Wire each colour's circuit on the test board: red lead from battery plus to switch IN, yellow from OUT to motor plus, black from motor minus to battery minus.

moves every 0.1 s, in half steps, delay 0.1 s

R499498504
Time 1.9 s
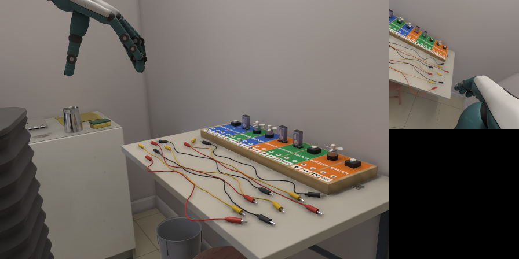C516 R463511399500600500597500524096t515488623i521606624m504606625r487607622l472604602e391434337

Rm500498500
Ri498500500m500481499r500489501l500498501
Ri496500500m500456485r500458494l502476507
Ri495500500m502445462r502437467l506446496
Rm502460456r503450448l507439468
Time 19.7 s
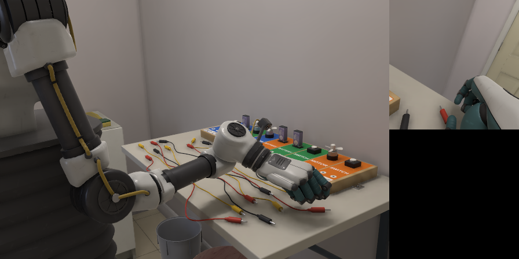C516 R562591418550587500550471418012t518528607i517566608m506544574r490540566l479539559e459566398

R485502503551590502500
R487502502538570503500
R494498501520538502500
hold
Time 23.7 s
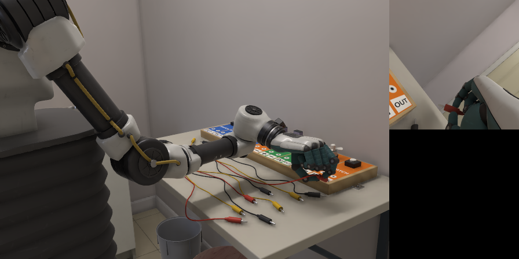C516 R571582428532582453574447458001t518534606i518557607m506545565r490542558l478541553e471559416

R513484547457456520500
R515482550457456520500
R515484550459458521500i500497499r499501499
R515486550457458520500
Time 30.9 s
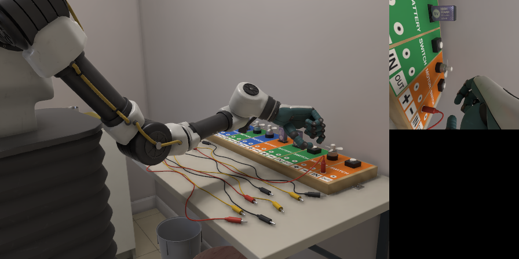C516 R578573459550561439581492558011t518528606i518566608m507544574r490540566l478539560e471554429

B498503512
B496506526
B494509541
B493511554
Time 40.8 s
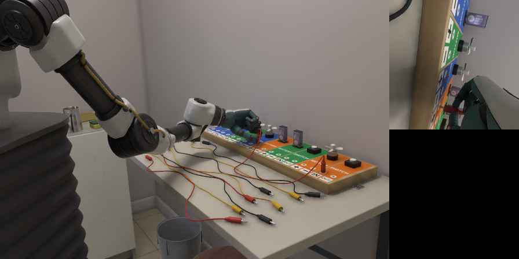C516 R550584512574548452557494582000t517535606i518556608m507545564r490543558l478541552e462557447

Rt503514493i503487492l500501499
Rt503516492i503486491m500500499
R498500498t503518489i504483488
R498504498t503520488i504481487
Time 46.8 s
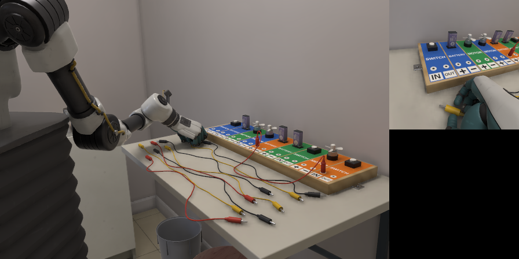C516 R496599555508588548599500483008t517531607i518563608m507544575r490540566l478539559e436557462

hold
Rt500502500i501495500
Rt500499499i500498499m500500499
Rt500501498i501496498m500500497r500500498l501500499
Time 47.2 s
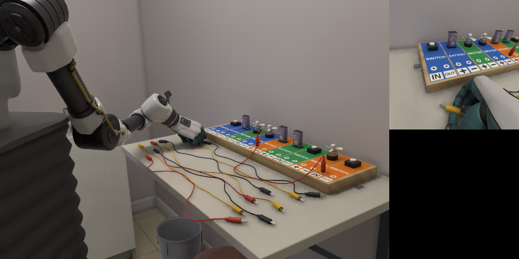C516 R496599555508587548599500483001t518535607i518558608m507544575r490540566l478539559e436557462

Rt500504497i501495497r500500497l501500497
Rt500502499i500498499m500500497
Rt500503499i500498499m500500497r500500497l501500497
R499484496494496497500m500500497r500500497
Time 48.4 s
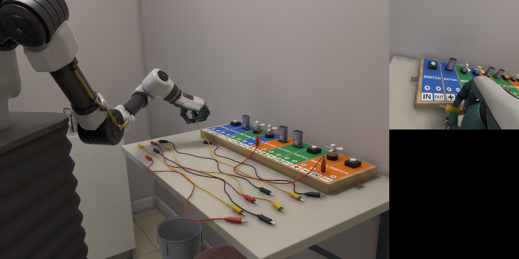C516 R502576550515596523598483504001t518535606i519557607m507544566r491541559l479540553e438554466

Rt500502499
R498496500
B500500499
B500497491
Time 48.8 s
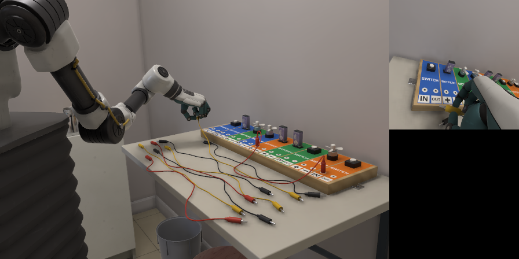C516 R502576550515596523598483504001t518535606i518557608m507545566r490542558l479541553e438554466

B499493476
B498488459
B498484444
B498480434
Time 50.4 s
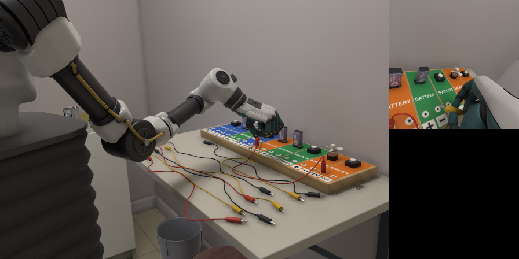C516 R552576488523596515593482467001t518535606i518557608m507545566r490542558l479541553e462554434

R509486451458476496500
R512482435444468493500
R514482438444468493500t501503499i501496498
R523484445444470495500t501504499i501495498m500500499
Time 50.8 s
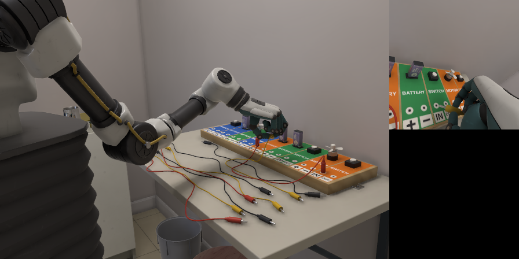C516 R555574478525597493596474488001t518535606i518557608m507545566r490542558l479541553e464556430

R533486453442470495500t501503499i501496498r500501499
R546486464442468495500
R552488471442468493500
R555492480444468493500t500504499
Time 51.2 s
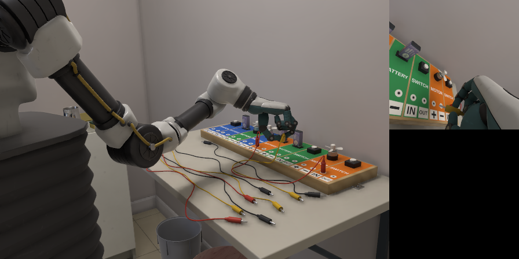C516 R562572469533587464594472518001t518534606i519556608m507545565r490543557l479541552e469555427

R551500487444468493500t500505498i500495497m500500499l500501499
R542512496444468495500i501494497r500500499
R527524505444468495500t501506497m500500499
R516534511450470495500t501507497i501493497m500500499
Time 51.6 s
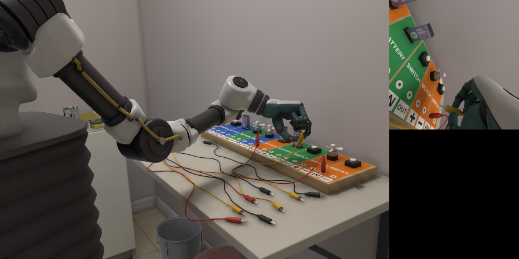C516 R573573466545568442587482546001t518534606i519556607m507545564r490543557l478542552e473552428

R505540515456474494500r500501499
R500540512468482496500i501494497
R498536508478488498500t501504499i501496498
R499520504i501497498m500500501r500499500
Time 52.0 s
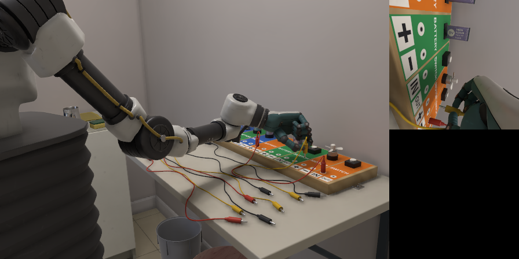C516 R575580468556549434578494562001t518535606i519556608m507545563r490543556l478542551e472552429

Rr500499501l501499501
R498496500500498500500m500500502
Rr500500501
hold
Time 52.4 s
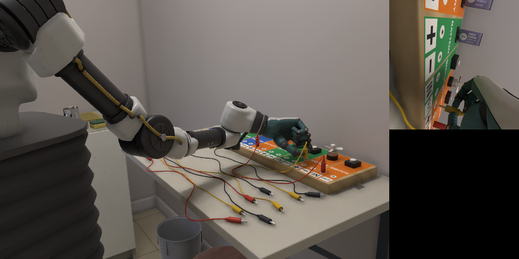C516 R575582468558547434576496564001t518534607i519556608m507545565r490542557l479541552e472552429

hold
R496500501500502502500
R493504503497502504500
R493506503
R496506501
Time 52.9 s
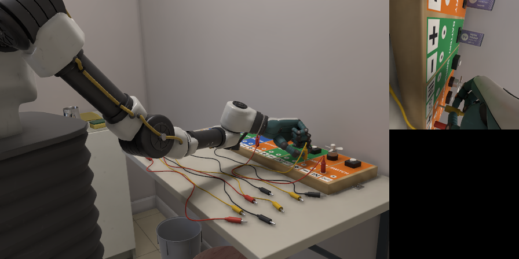C516 R575583469557548433577498564001t518535607i519556608m507545565r490542558l479541552e473551430

R498502500
hold
hold
R496500497i500495498m500500501r500500501l500500501
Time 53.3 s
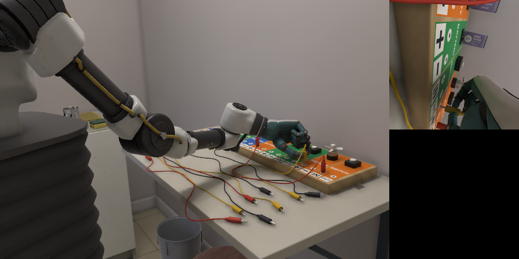C516 R575584469557548433577498564001t518535607i519556608m507545565r490542558l479541552e473551431

R496502497t501508496i501493496
Rt501510495i502491495m500500499r500500499l500500499
R498500500m500500498
Rt501510495i501490494l500501498
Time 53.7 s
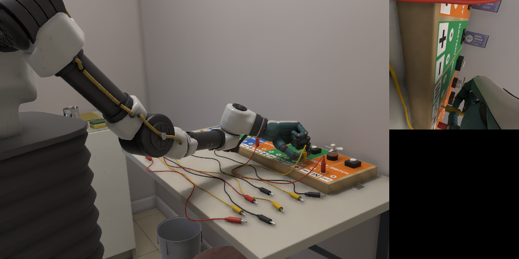C516 R575585469557548433577498564000t518535606i520556608m507545565r490542557l478541552e473551430

Rt501512494i501488492m500500498r499501499
Rt503514492i503486491
Rt503517490i504484489
R498500500t503519489i504482488r500500499
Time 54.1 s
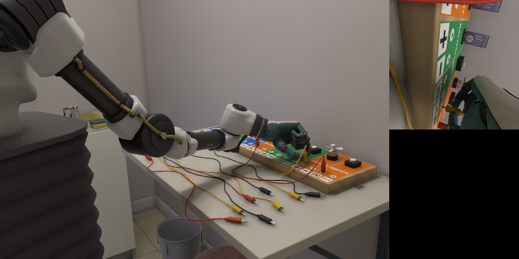C516 R575585469557548433577498564000t518535606i519556608m507545563r489543556l478542551e473551430

R498504500t503520488i504482487
R496508499
R496510499
R496512499
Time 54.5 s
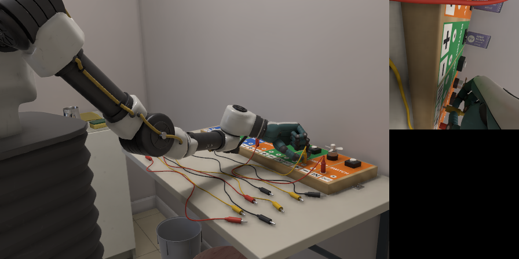C516 R575586469557548433577498564000t517536606i519556608m507545563r490543556l478542551e473551431

R496514499
R496516499
R496516497
R496518497
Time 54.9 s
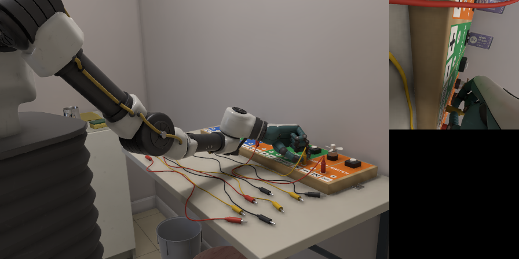C516 R574587469557548433577498564000t516536606i519556608m507545563r490543556l478542551e473551431

R496520497
hold
R498496500
hold
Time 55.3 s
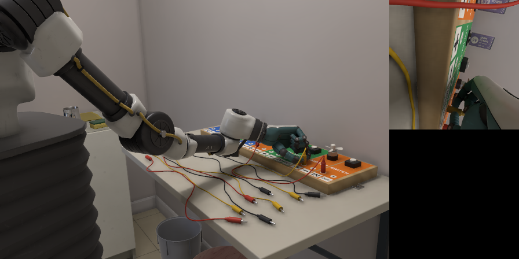C516 R574588469557547433577497564000t515536606i519557608m507545563r490543556l478542551e473551431

hold
hold
hold
hold
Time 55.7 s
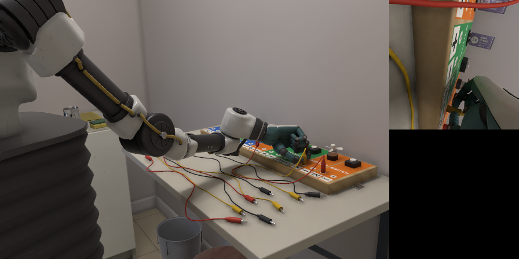C516 R574587469557548433577498564000t516536606i519556608m507545563r490543556l478542551e473551431

R496496499t503510495i502490494
R496492499t500501500i500499500
R488482508t500498500i500502500
R483470515t499496500i499504500
R479454516504502503500t500492501i499509499m500499503r500499502l500499501
R478446508507504505500t501494500m500499506r500497503l501497503
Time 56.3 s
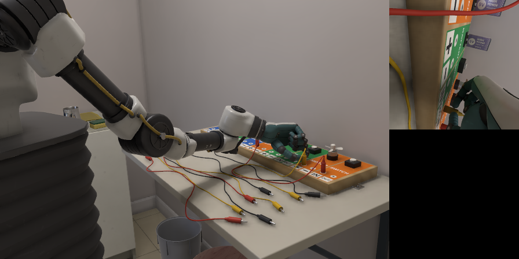C516 R572583471556548433577498564006t516531607i518561608m507544563r490543556l478542551e471551432

R476444487511508508500t501497500r500498506l500499504
R475454461513510509500i500501500m499500506r500499504l500499503
R473472430514512511500m499500506l500501504
R471492409516512511500r500500502l501499504
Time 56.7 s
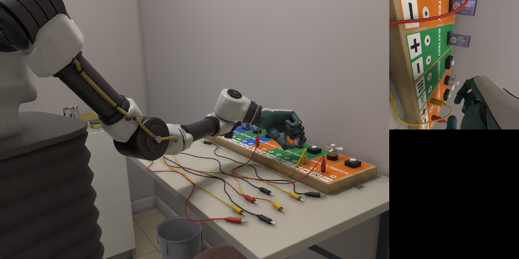C516 R568576465549557434581498559011t517528607i518566608m506543571r490540561l478540555e469555427

R469510398516512511500r500500502l501499504
R469524396516512511500r500500502
R472538403516512511500r500500502
R475546416516512513500r500500502
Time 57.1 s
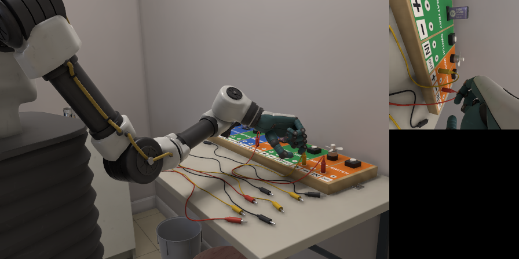C516 R562579448541567438585498553011t517528607i518566608m506543574r490540564l479539559e466562409

R482548435516512513500r500500502
R486544455514512511500
R492528476509508508500
R495510493504504503500
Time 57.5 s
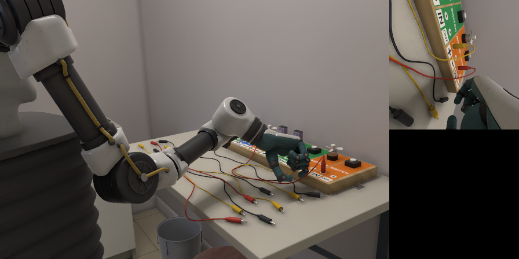C516 R559590436530576442589500546011t517528607i518566608m506543574r490540566l479539559e466563398

hold
R498498502
hold
R498508500t500502499i500498499
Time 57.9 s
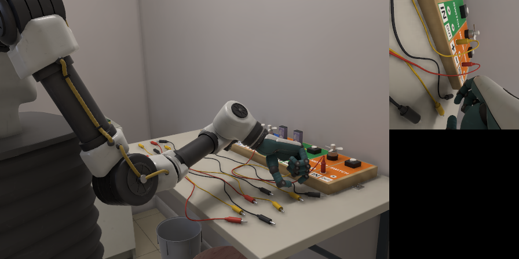C516 R559590436530576443589500546011t517528607i518566608m506543574r490540566l479539559e466563398

R496526499t501506498i501494498m500500498r500500498l500501498
R496538499502498500500t500503499i500497499m501500500r500500499l501500500
R496536499t501507498i501494498m500500498r500500498l500500498
R498522500t500499500i500499500m500500501r500500501l500500501
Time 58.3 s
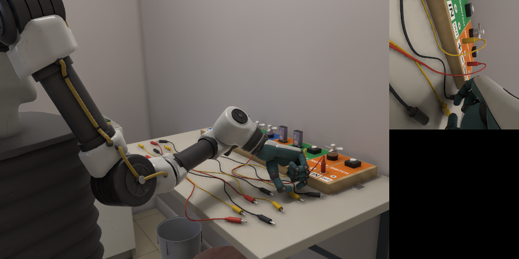C516 R559596435530577443588500547004t518533605i518561606m506543573r490540565l479539559e465564397

Rt500497501i499502501m500500502l500500501
hold
Rr500500501
hold
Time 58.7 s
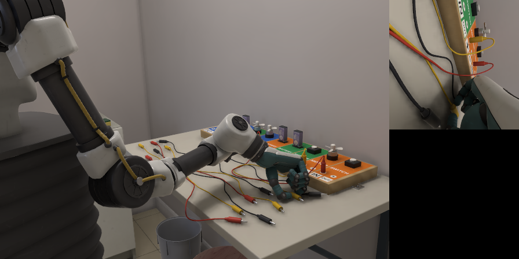C516 R559598435530577444588500547007t518531606i518563607m506543574r490540566l479539559e464564397

hold
Rt500504501i501496501
R498498502
Rt500504500i501495500
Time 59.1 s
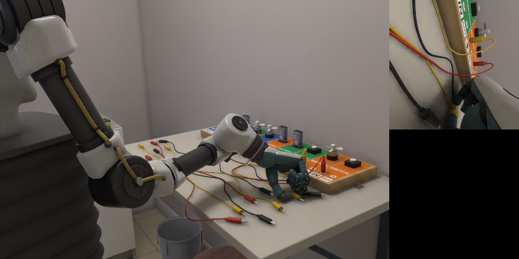C516 R559598435530577444588500547005t518532606i518561608m506543575r490540566l479539560e464564397

Rt500503500i500495500
Ri500495500
Rt500499499i500498499
Rt500503497i501495497m500500497r500500498l500500498
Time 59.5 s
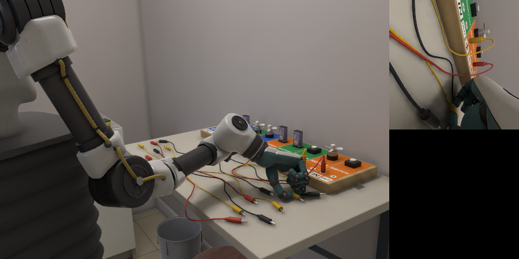C516 R559598436530577444588499547001t517535607i518558609m506543574r490540566l479539560e464564398

Rt501507496i502492496r500500497l501500497
Rt501508496i502492496m500500497r500500497
R498498498498498500500m500500497r500500497l501501497
R502494490498488500500m500500497r500500497
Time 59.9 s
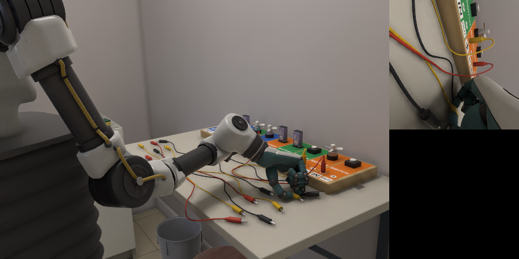C516 R559598436530577444588500547001t518534606i520557608m506543571r490540563l479539556e464564398

R505488483500474502500m500500497r500500497l500500498
R510488478500456500500m500500497r500500497l500500498
R511490476500442500500t501505498i500494497m500500497l500500498
R511494476500434500500t501506498i500493497m500500497r500501497l500501498
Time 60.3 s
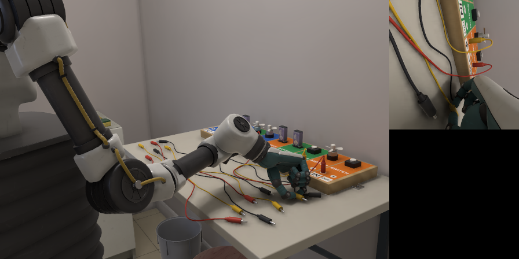C516 R561597433541577450577500564001t518535606i520557608m506544567r490540559l479540554e466563384

R508494477500430500500t501507497m500500497l500501498
R510494478500430500500t500508496i501492496
R510496478500430500500m500501498r500501499l500501499
R510496478502432500500
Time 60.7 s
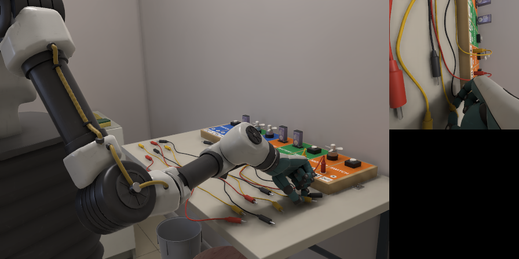C516 R564596428560576476536501593001t517534607i518557608m507544564r490541557l478541551e472552361

R510500478502436500500t501508496m500501499r500501499
R510502480502452500500
R510506481500468500500
R504506491500484500500t501507496i502493496r499502499
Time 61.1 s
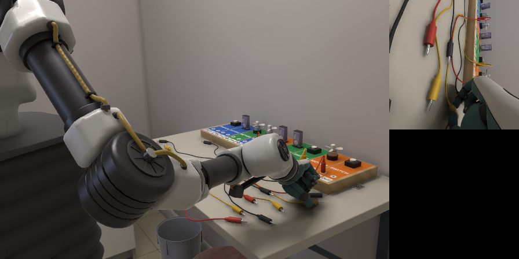C516 R566597426564576497505500600001t518534607i518557608m506545563r490542556l478542551e480539349

Rt501504498i501495498
Rt500504498i500496498m500500501r500501500
R498500500i500495498r500500501
Ri500496498l501500501
